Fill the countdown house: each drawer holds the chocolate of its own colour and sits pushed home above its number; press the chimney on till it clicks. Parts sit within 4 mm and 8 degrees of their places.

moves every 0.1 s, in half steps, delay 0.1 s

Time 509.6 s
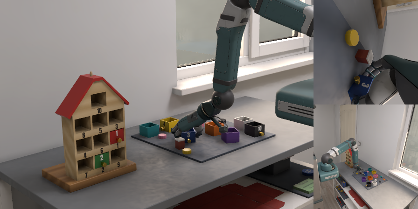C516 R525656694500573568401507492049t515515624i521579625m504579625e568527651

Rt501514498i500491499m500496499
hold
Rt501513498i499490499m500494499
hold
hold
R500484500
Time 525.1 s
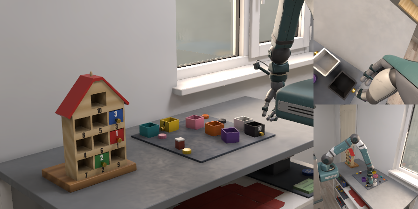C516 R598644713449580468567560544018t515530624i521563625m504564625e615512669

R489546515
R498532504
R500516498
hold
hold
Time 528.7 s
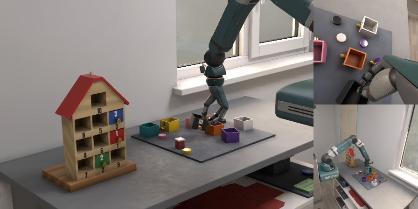C516 R538645701443582495582557500003t515536624i521553625m504555625e579519657

R467538491
R488528499502504500500
R500516502t500501500i500499500
Rt500499500i500501500m500501500
R502500500500500500500t500496500i500503500m500504500
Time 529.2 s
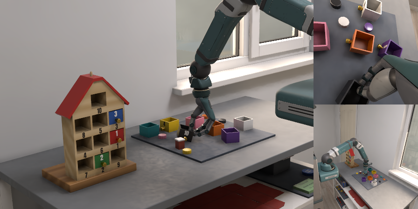C516 R531653700443582499582557495003t515536624i521553626m504555625e575525657

R500500500t500494500i500506500m500506500
Rt500490500i500513500m500510500
Rt500493500i500511500
Rt500497500i500507500
R502496500t500497500i500505500m500505500
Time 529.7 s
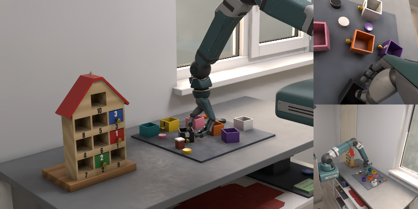C516 R531653700443582499582557495024t515526624i521565625m504565625e575525657

R504480504502496502500t500494500i500507500m500508500
R509462513506490505500
R527448535513476513500
R545446558524458518500
R557454572535448517500
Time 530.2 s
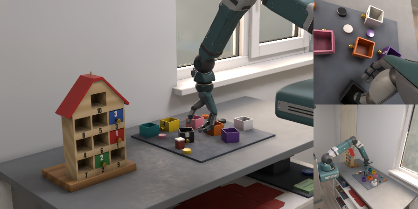C516 R535644705438578497578562510037t515521624i521573626m504573625e583516657

R561466578541444514500
R559478578546444506500
R559488580550444499500
R559498578553444493500
R559508576554448485500
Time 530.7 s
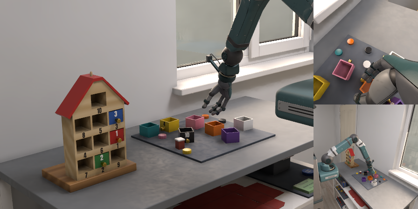C516 R550637726436576494552549570038t515521624i521573626m504574625e596512663

R557516576556450479500
R553524571555454475500
R546528563549462474500
R537528550540472478500
R525526531528482485500
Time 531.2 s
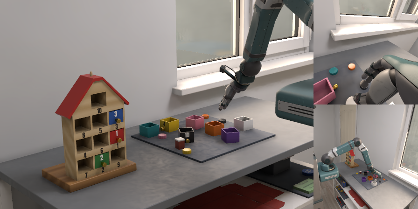C516 R563642743452587507522505597038t515521624i521573626m504574625e601520671

R513522515515492491500
R505514507
hold
R502500500500500500500
hold
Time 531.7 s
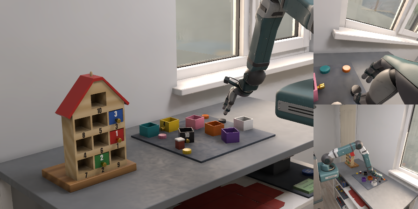C516 R567647748458589515514490599038t515521624i521573626m504574625e602526674

R498502502
R487506511500498500500
R478514520
R480534518500498500500
R487548513
R493542505
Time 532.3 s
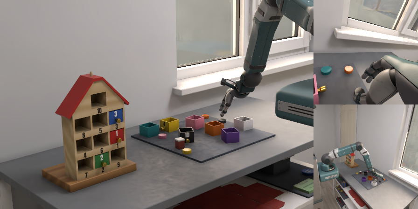C516 R563652751458590514512490599038t515521624i521573626m504574625e600533677

R498528500t500505500i500495500m500496500
hold
R500504500i500494500m500496500
Rt500504500i500496500m500496500
Rt500499500i500499500m500501500
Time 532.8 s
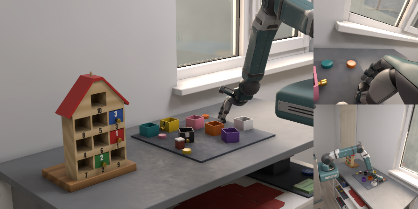C516 R563657752458589514512490599028t515525624i521567626m504569625e599537678

Rt500503499i500497499m500499500
R500496500t500505499i500496499m500499500
R498480496500498500500
R491460487t500503500
R470446459500492500500m500497499
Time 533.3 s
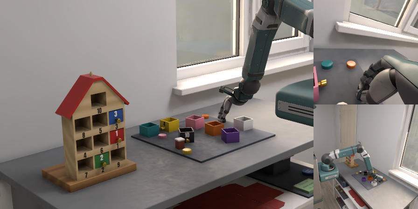C516 R562654751458589514511490599022t515529624i521563625m504569625e599533676

R448444431500486500500i500499500
R432454411500482500500
R423466402500480500500t500503500i500499500
R419478398498478500500i500499500
R417486396498476500500t500504499m501497500
